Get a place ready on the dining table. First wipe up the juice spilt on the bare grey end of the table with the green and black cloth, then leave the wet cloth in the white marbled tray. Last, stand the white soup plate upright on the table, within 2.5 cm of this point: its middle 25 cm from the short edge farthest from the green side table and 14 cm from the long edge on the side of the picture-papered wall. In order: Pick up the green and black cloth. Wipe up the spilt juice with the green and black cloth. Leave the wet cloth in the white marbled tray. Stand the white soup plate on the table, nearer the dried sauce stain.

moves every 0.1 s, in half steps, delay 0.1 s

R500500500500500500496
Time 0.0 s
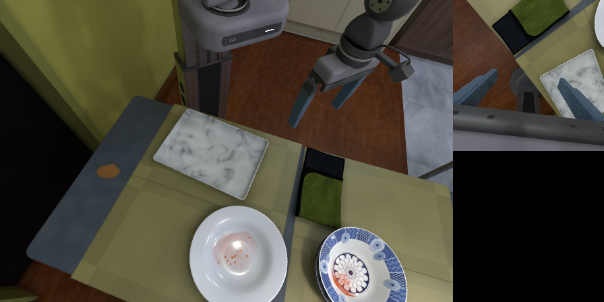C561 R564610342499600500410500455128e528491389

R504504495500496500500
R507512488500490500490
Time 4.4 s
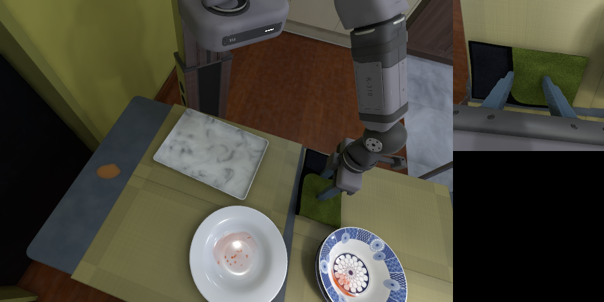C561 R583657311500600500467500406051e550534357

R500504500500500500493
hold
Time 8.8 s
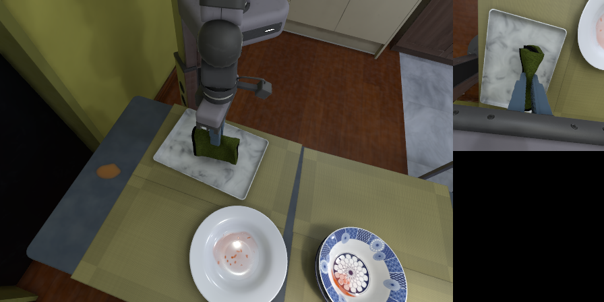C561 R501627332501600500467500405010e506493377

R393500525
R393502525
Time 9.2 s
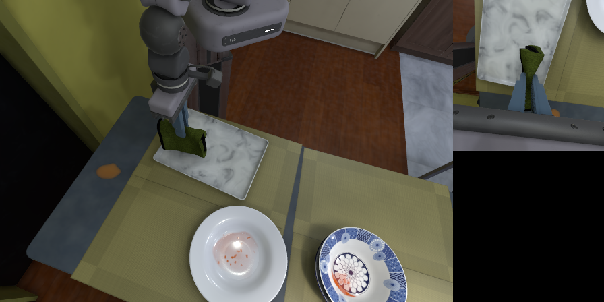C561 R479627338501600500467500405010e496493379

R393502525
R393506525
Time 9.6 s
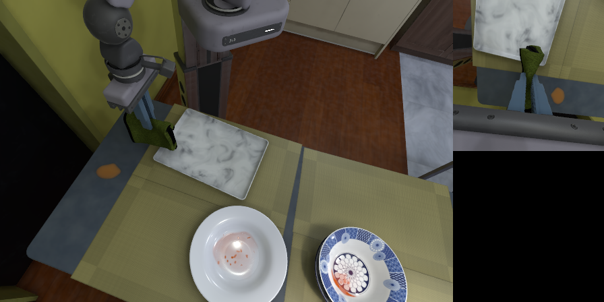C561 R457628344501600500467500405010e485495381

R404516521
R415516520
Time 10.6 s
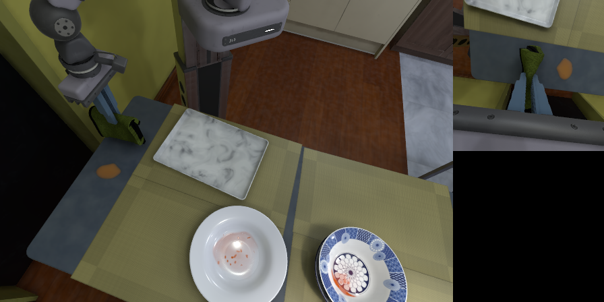C561 R434632350500600500468500405010e471502382

R501514493
R498530483500502500500
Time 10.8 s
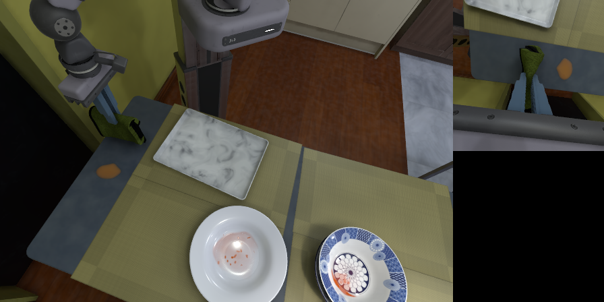C561 R434632349500600500468500405010e471502382

R495546473
R492554465
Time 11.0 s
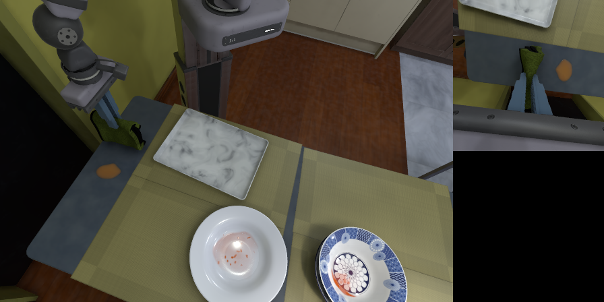C561 R434636347500600500468500405010e470504380

R489556459500500500500
R488554454
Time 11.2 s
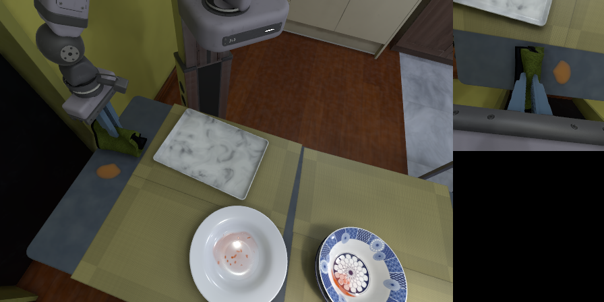C561 R433642343500600500468500405010e467508376

R486550453
R485546455
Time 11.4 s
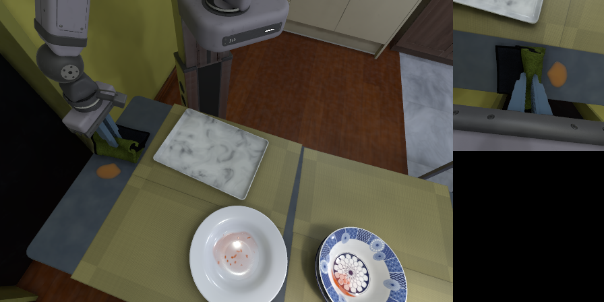C561 R431648339501600501467501405010e465514372

R487536464
R493526474
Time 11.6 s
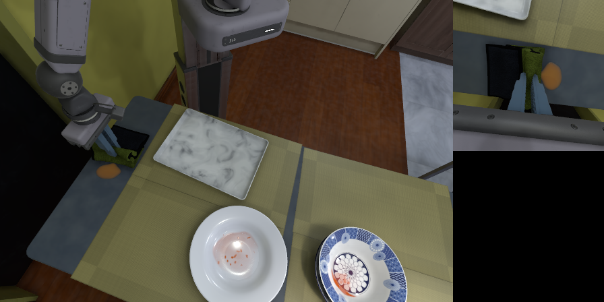C561 R430653334500600501467501405010e463520368

R496512486
R498504496
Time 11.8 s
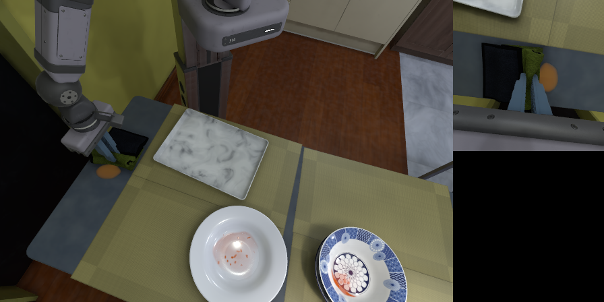C561 R429655332500600500467500405010e462524366

hold
hold
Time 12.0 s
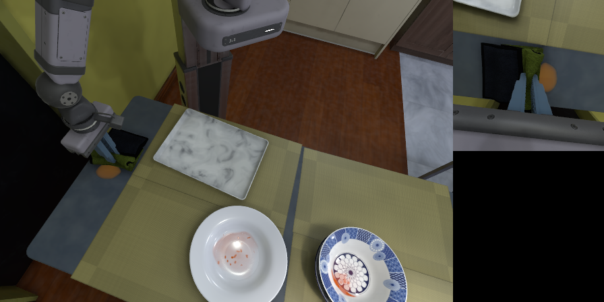C561 R429655331500600500467500405010e462524366

R500502497
R499502492
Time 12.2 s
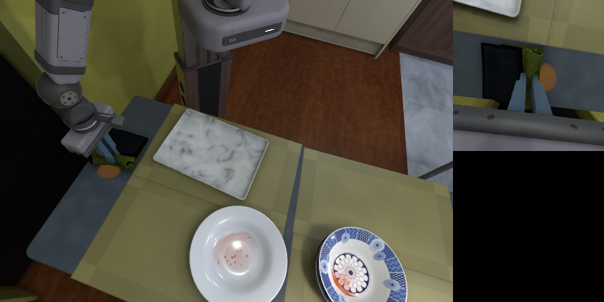C561 R429655331500600500467500405010e462524366

R495504483
R491506473
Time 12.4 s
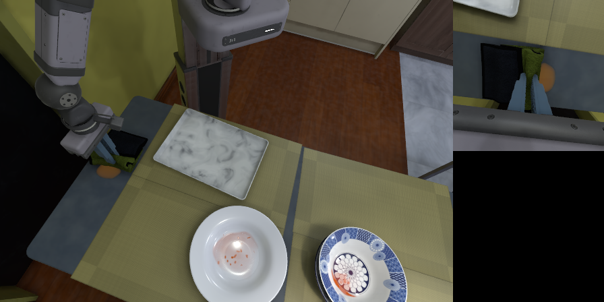C561 R429655330500600500467500405010e462525365

R487506462
R486504453
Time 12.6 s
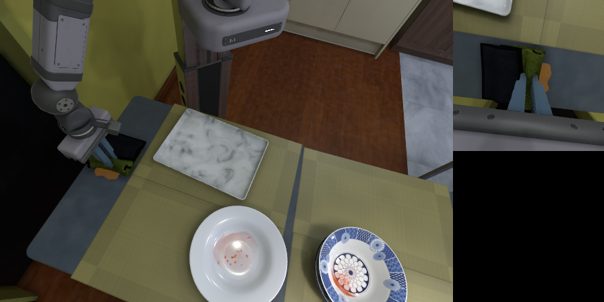C561 R428656327500600500467500405010e462527364

R484504446
R482504442
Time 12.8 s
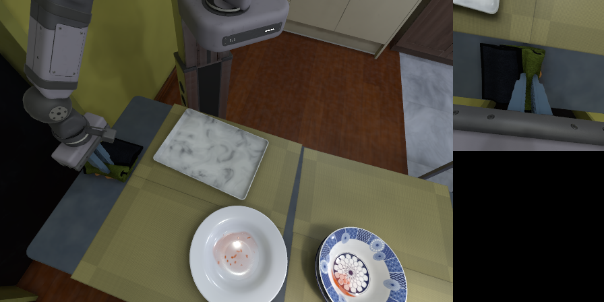C561 R426656322500600501467501405010e462530362

R482504442
R481504444
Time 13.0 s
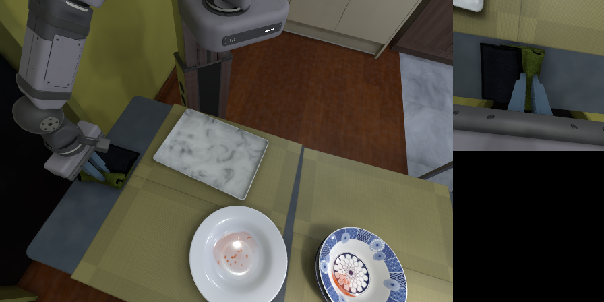C561 R424656316500600501467501405010e462534360

R482504448
R485504455
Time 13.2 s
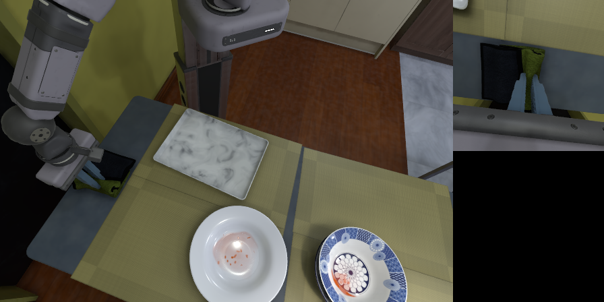C561 R422656311500600501467501405010e462540358

R489504466
R493504477
